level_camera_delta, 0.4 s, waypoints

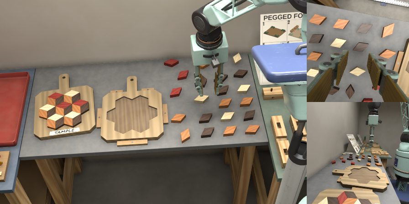R 125 1294 1168, 2 100 0, -100 2 -8, 46. Base. Camera 2285, -5 76 65, 100 6 0

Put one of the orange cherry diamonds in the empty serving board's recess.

R468522494500499502499 B500500500
